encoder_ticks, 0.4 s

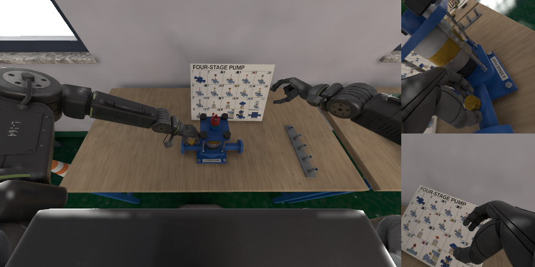R joints 80 87 -89 120 68 -20 51, 517 -284 1092, 30 50 -81, 94 0 34, 38, tips 13 14 104, 20 65 105, 5 64 105, -8 34 55, -17 33 50. L joints 94 34 -129 109 76 -18 5, 428 41 888, 0 1 -100, -24 97 1, 32, tips 13 -17 104, 20 -62 106, 5 -62 105, -8 -34 52, -18 -33 48. Torso joints 782. Base. Head 0 57. Camera 123 -3 1439, 54 0 -84, 0 -100 0
2963,3035,1039,3411,2819,1816,2628,38,13,14,104,20,65,105,5,64,105,-8,34,55,-17,33,50,3113,2432,580,3292,2908,1848,2106,32,13,-17,104,20,-62,106,5,-62,105,-8,-34,52,-18,-33,48,782,0,0,2048,2048,2699

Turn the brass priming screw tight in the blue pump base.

2963,3035,1039,3410,2820,1816,2626,38,13,13,104,20,65,105,5,64,105,-8,35,55,-17,33,50,2854,2501,860,3415,2373,1426,2789,26,13,-21,104,20,-56,106,6,-57,105,-8,-34,56,-18,-33,49,782,0,0,2048,2047,2699
